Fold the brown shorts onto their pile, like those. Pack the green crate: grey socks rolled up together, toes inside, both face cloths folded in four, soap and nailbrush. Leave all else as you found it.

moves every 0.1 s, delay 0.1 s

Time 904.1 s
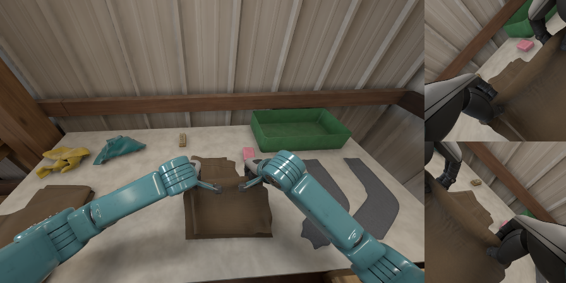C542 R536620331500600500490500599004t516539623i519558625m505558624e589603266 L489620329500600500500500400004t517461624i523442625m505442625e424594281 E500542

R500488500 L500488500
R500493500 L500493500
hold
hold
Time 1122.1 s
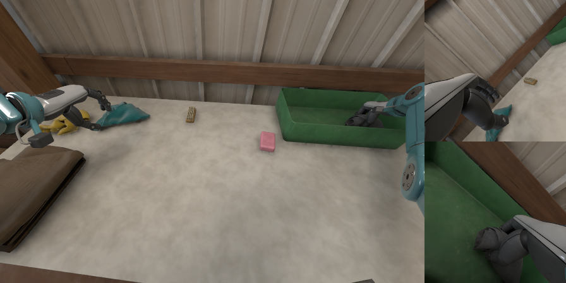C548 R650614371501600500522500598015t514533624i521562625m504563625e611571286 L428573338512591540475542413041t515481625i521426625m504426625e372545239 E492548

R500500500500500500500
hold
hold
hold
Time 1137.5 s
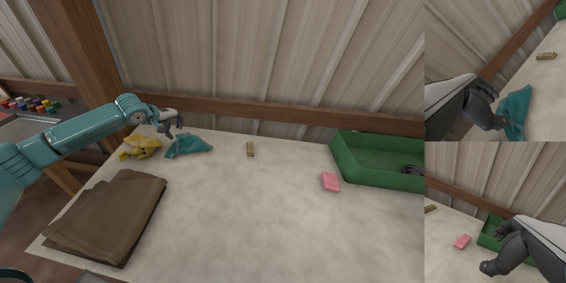C542 R638588304470592525535487593059t515510624i521584625m504584625e611596229 L465607380508599515459517410044t515482625i521424625m504424625e400569301 E518542

R457506503504492510500 L490520508496494502500
R457506503503493510500 L490520507496495502500
R457506503503493510500 L490519507496495502500
R457506503503493510500 L491520508496495501500
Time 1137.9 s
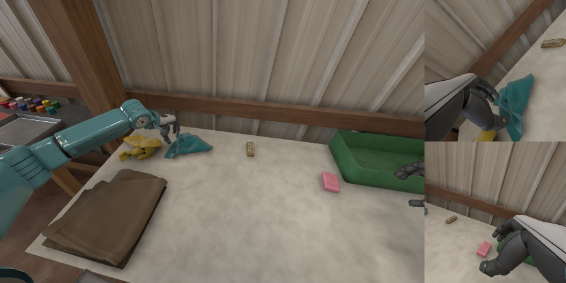C542 R619590305455586525526486595059t515510624i521584625m504584625e602603230 L461616383504599509466510406044t515482625i521424625m504424625e402571302 E518542

R457506502503493511500 L491520508496495501500
R457506503504492511500e474515503 L491520507496495501500
R457507503504492510500e472514503 L491520507497495502500
R457507503503492510500e478512496 L491521507497495502500
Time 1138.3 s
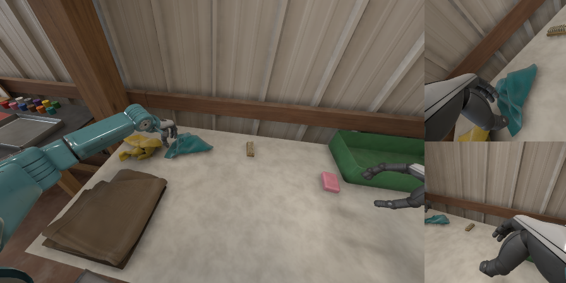C542 R600592306440576524518484597059t515510624i521584625m504584625e591609230 L457625386502600503473504404044t515482625i521424625m504424625e406574303 E518542

R456507503502492512500e484509490 L493522505497496501500
R458507503502492513500e488508488 L495524503
R462507503502492512500e491507489 L498524502499499500500
R468507503502493511500e494505490 L499522501
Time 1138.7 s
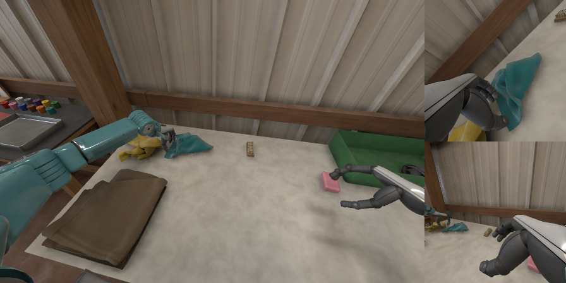C542 R584595307428566519511483598059t515510624i521584625m504584625e586612227 L454633388500600500477500403044t515482625i521424625m504424625e408576304 E518542

R478505502501495508500e498502492 L501516500
R486503501500497505500e501500494 L500510500
hold
R498501500
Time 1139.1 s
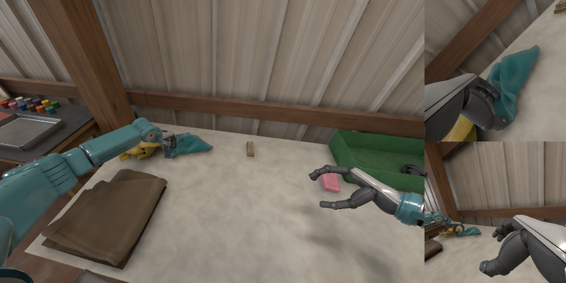C542 R573596308419557514505483598059t515510624i521584625m504584625e585613223 L454640388500600500478500403044t515482625i521424625m504424625e411578304 E518542

hold
hold
L500502500
L500504500
L500506500
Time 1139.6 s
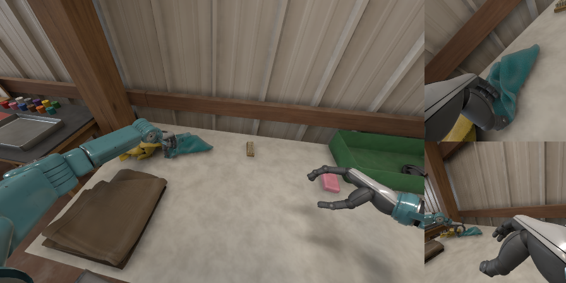C542 R573597308419557514505483598059t515510624i521584625m504584625e585613223 L454641388500600500478500403044t515482625i521424625m504424625e411579304 E518542

L500507500
L500507500
L500505500
hold
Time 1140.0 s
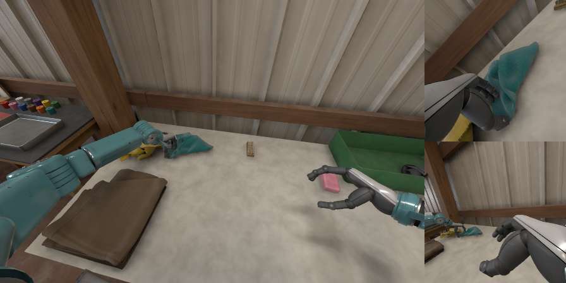C542 R573597308419557514505483598059t515510624i521584625m504584625e585613223 L454643389500600500478500403044t515483625i521424625m504424625e412580304 E518542

hold
Lt501496499i500501500m500501500
L500503499t501487498i500506499m500503499
Lt502480496i499511498m500506499
Lt502480496i499513498m500507499
Lt502480494i499514497m500508499
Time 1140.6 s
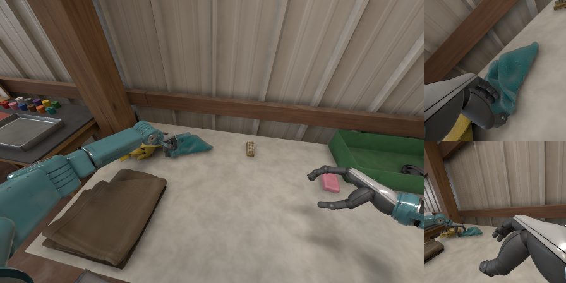C542 R573597308419557514505483598059t515510624i521584625m504584625e585613223 L454643388500600500478500403023t516468622i521432624m504429624e412580303 E518542

Lt500491498i500508499
Lt499500501i500502500m500503500
L500502500t499505502i501500501m500501501
Lt499506502i501499501
Lt499506502i500498501m500500501
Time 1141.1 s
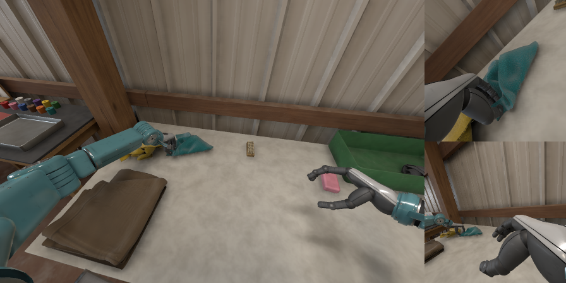C542 R573597308419557514505483598059t515510624i521584625m504584625e585613223 L454643388500600500478500403009t516461621i521439623m504436623e412580304 E518542

Lt499505502i500497501m500500501
L499503499t499505502
Li500497501m500499501
Lt500506501i500495501m500497501
Lt500509501i500493501m500495501
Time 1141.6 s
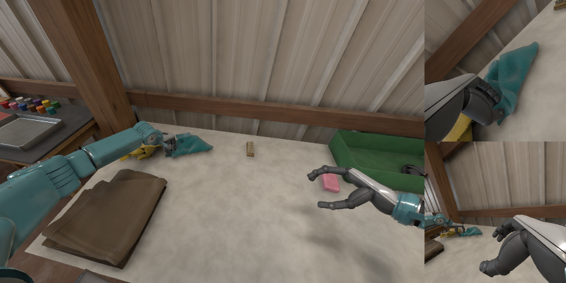C542 R573597308419557514505483598059t515510624i521584625m504584625e585613223 L454643388501600500478500403015t515467623i521437624m504436624e412580304 E518542

Lt500509501i500493501m500495501
Lt500508501i500494501m500495501
L500503500t500507501i500495501m500496501
Lt500499501i500499501m500499501
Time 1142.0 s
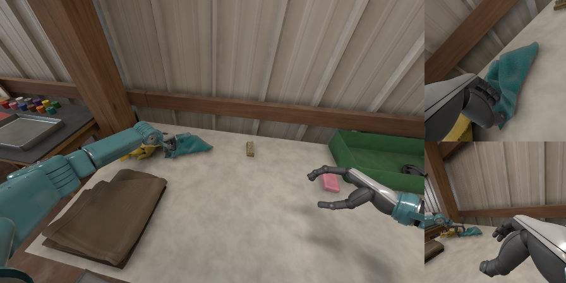C542 R573597308419557514505483598059t515510624i521584625m504584625e585613223 L454643389501600500478500403028t515475624i521431625m504431625e412580304 E518542

Lt501491499i500504500m500502500
Lt501483496i500509498m500505499
Lt502481494i500511497m500507498
L499503499t501484495i500511497m500507499
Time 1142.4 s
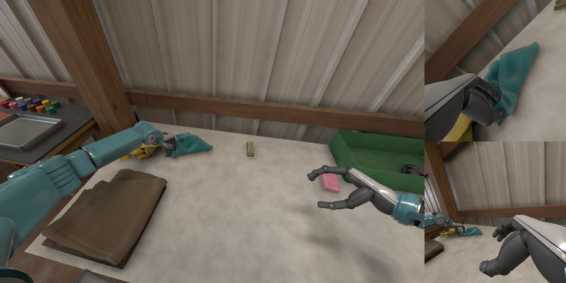C542 R573597308419557514505483598059t515510624i521584625m504584625e585613223 L454643388500600500478500403008t516460621i521439623m504436624e412580304 E518542

Lt501492497i500506498
Lt502485494i499511497m500506499
hold
Lt501489496i500509497m500503499
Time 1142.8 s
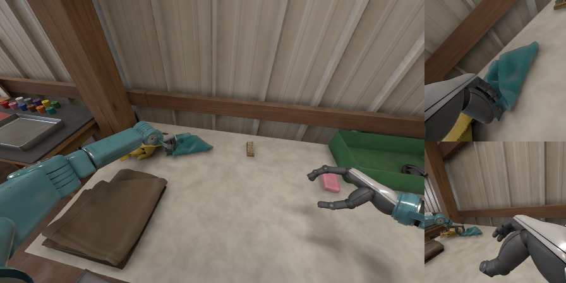C542 R573597308419557514505483598059t515510624i521584625m504584625e585613223 L454643388501600500478500403002t517458621i521440624m504441623e412580304 E518542

L499503500t500493498i500506498m500502500
Lt500497500i500504500m500501501
Lt499500501i500502500m500500501
Lt499498500i500503499
Lt499499500i500502499
Lt500493498i500506499m500502500
Lt501486495i500511497m500505499
L500503499t502476488i499517493m501508496
Lt503471485i499520491m501510495
L499503499t503471484i499521490
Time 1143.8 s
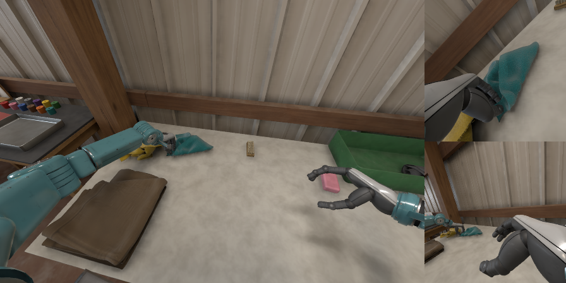C542 R573597308419557514505483598059t515510624i521584625m504584625e585613223 L454643388501600500478500403001t516458622i520442624m504443624e412580304 E518542

Lm500510496
hold
Lt501471485i492519492
Lm501507497
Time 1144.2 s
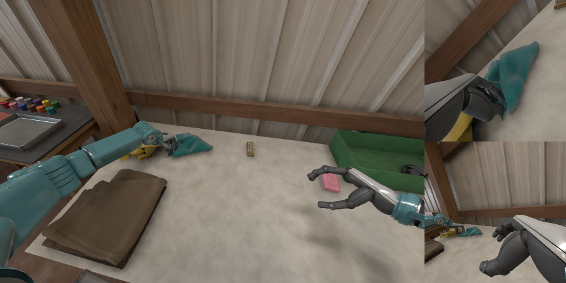C542 R573597308419557514505483598059t515510624i521584625m504584625e585613223 L454643388501600500478500403000t519457622i529444624m504447622e412580304 E518542

L500503500i493520491
L499504500t505471484i498523489m501508497
Li499524489
hold
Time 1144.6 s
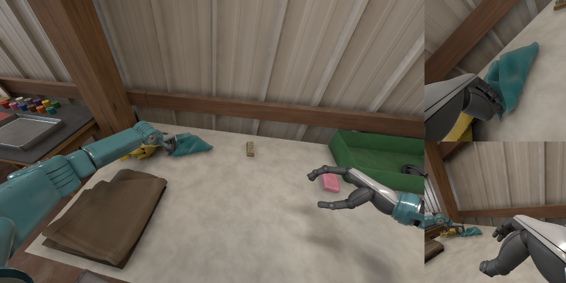C542 R573597308419557514505483598059t515510624i521584625m504584625e585613223 L454643389501600500478501403000t516456622i522442625m504447623e412580304 E518542

hold
L500500499500500501500m501508496
L500495499
L501486499501500500500
L502476499503500500500
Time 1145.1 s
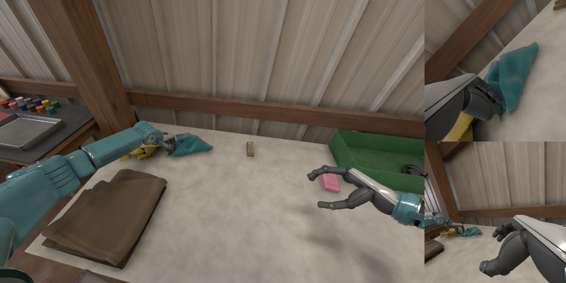C542 R573597308419557514505483598059t515510624i521584625m504584625e585613223 L454642388500600500478500403000t516456622i522442625m504447623e410579303 E518542

L503469498504500500500
L505465497504500499500
L508464495504501499500
L510465494504502499500
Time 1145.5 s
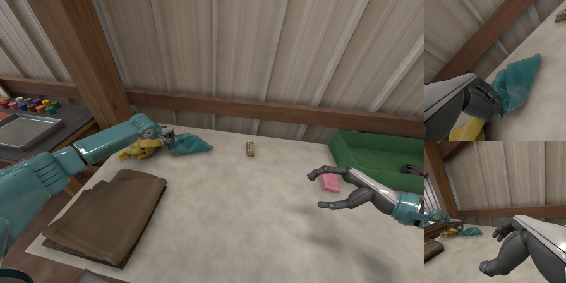C542 R573596308419557514505483598059t515510624i521584625m504584625e585613223 L456628387501600506477506403000t516456622i522442625m504447623e406575302 E518542

L510466494505502498500
L511466494505502498500
L511466493505502498500
L512465493505502499500
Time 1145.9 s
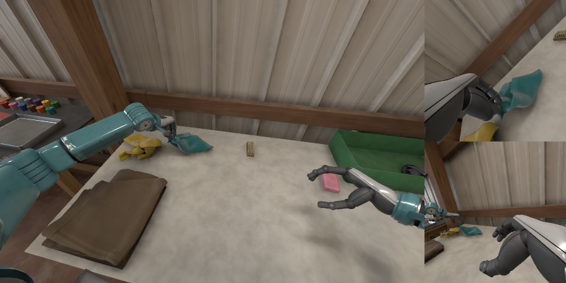C542 R573597308419557514505483598059t515510624i521584625m504584625e585613223 L461614385503599513475514404000t516456622i522441625m504447623e402572301 E518542

L512466493505502499500
L512466493505502498500e496489502
L512467493505502498500
L512466493505502498500
